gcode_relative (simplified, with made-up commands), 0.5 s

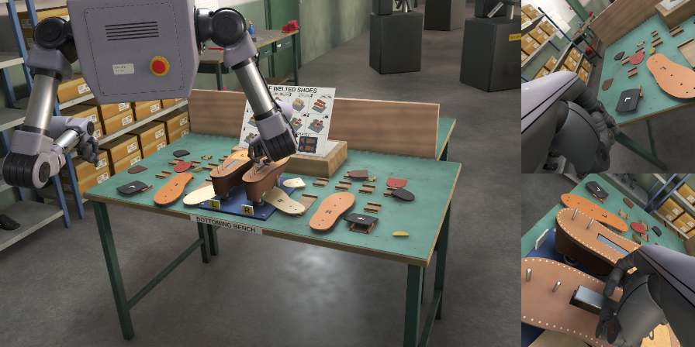R 380 -294 138, -6 -6 -100, 63 77 -8, 5, tips 15 31 108, 22 58 110, 5 45 65, -12 41 58, -27 39 53. L 306 289 220, 16 1 -99, -97 18 -16, 0, tips 21 -44 80, 20 -45 124, 5 -43 75, -11 -40 66, -27 -38 60. Base. Camera -1314 -259 837, 92 -2 -40, -5 -100 -7

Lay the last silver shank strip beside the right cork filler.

T1 G91 G1 X0.0 Y-0.9 Z-6.4 A4.0 B-2.5 C-0.1 S0.0
